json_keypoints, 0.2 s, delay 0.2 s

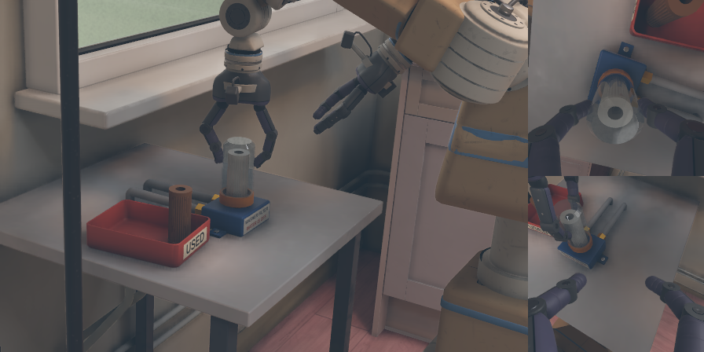R 386 -44 166, 61 34 -72, 49 -87 0, 66, tips 0 -41 146, 0 41 147. L 459 97 118, 0 0 -100, 91 41 0, 46, tips 0 31 145, 0 -32 146. Base. Camera -257 1225 585, 48 -81 -35, -85 -53 6
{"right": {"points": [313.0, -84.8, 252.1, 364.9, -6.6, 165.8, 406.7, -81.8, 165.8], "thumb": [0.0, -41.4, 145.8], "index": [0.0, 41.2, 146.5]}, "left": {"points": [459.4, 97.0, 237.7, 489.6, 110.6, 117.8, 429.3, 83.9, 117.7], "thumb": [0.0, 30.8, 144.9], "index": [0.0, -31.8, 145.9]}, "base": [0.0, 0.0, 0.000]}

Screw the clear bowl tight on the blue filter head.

{"right": {"points": [313.0, -84.8, 252.1, 364.8, -6.4, 165.9, 406.9, -82.0, 165.8], "thumb": [0.0, -42.1, 145.8], "index": [0.0, 41.5, 146.5]}, "left": {"points": [458.5, 96.7, 238.2, 481.0, 84.6, 118.2, 435.8, 109.0, 118.3], "thumb": [0.0, -12.7, 122.9], "index": [0.0, 27.8, 106.7]}, "base": [0.0, 0.2, 0.000]}
